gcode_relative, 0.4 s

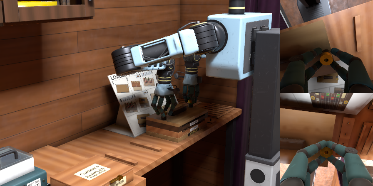R 333 -169 114, 0 0 -100, 11 -99 0, 0, tips 20 -6 129, 19 7 130, -19 8 129, -19 -8 129. L 334 67 112, 0 1 -100, 29 96 1, 19, tips 18 18 131, 19 -18 131, -19 -18 131, -19 18 131. Base. Camera -542 1417 617, 58 -78 -25, -80 -60 -1

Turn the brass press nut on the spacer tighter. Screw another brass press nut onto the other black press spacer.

T1 G91 G1 X-0.9 Y-0.6 Z0.0 A-0.1 B0.1 C-0.4 S0.0
T2 G91 G1 X0.0 Y0.0 Z0.0 A0.0 B0.0 C0.0 S16.9
T2 M100 (thumb) 0.0 -2.5 0.0
T2 M100 (index) 0.0 2.5 0.0
T2 M100 (middle) 0.0 2.5 0.0
T2 M100 (ring) 0.0 -2.5 0.0
